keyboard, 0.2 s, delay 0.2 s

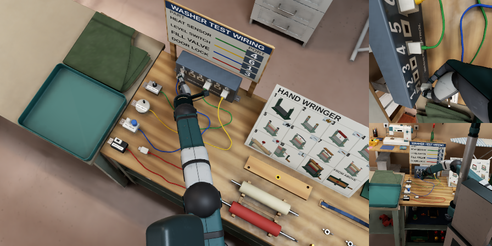R -18 1255 584, -22 11 97, 13 99 -9, 5, tips 13 31 124, 17 56 125, 7 45 63. Base. Camera 1337, 0 95 31, 100 0 0

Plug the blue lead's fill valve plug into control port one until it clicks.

> r1 w1 i1 x5
